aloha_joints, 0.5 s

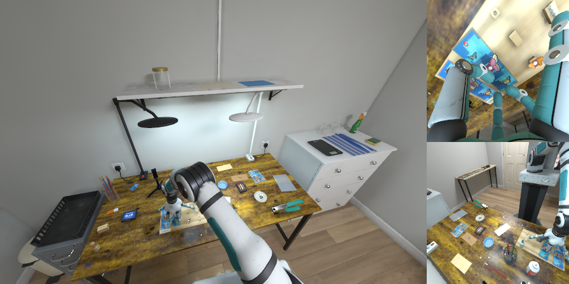R joints -31 59 83 4 41 -146, 558 317 45, -7 1 -100, -99 10 7, 31, tips 0 -24 133, 112 -36 130, 13 19 133, -14 19 133, -113 -36 129. Torso joints 727. Base. Camera 31 173 943, 82 -15 -56, -18 -98 0
[-0.546, 1.029, 1.452, 0.070, 0.717, -2.549, 0.20, 0.000, -0.024, 0.133, 0.112, -0.036, 0.130, 0.013, 0.019, 0.133, -0.014, 0.019, 0.133, -0.113, -0.036, 0.129, 0.727, 0.000, 0.000, 0.000]

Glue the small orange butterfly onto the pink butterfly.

[-0.467, 0.843, 1.797, 0.132, 0.532, -2.768, 0.12, 0.000, -0.016, 0.129, 0.110, -0.036, 0.132, 0.010, 0.013, 0.129, -0.009, 0.013, 0.129, -0.111, -0.036, 0.131, 0.727, 0.000, 0.000, 0.000]
